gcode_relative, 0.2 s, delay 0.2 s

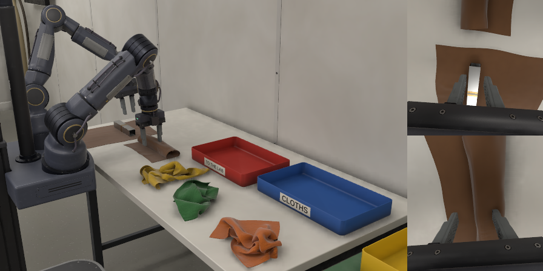R 449 -37 845, 3 0 -100, 100 0 3, 59. L 453 178 922, 10 0 -100, -100 0 -10, 30. Base. Camera -380 -1702 1504, 51 79 -33, 84 -55 -2

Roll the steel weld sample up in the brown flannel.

T1 G91 G1 X0.4 Y-0.3 Z-0.1 A-0.1 B0.2 C-0.1 S45.1
T2 G91 G1 X0.0 Y0.0 Z0.0 A0.0 B0.0 C0.0 S30.5
